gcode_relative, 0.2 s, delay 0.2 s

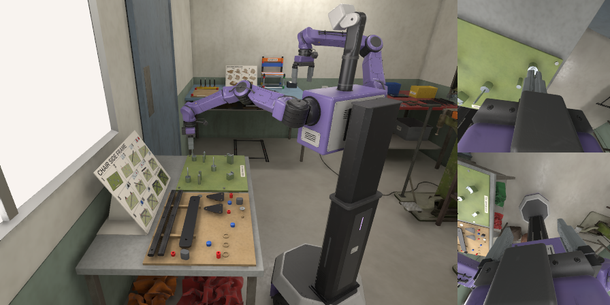R 357 -37 464, 0 0 -100, 0 -100 0, 94. L 589 515 100, 0 0 -100, 95 -32 0, 5. Base. Camera -743 992 702, 80 -43 -41, -47 -88 1

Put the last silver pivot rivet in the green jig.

T2 G91 G1 X-0.7 Y-2.4 Z-4.4 A0.0 B0.0 C0.0 S0.0
